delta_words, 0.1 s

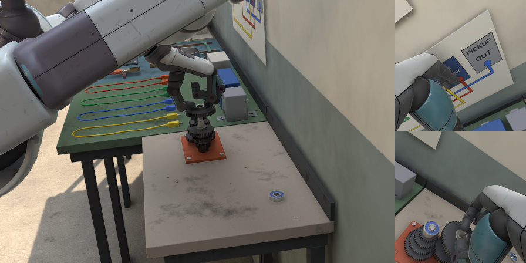R -35 447 1182, 5 100 5, 99 -6 13, 7, tips 24 40 133, 27 80 136, 8 56 79. L 37 228 1498, 0 100 0, -99 0 -16, 119, tips 21 13 152, 30 -130 154, 6 -130 154. Camera 563, -4 39 92, 100 9 0

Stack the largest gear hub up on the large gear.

R left 2 down 4 away 1 tipaway 0 close 7t502514493i502486493m500500500 L right 0
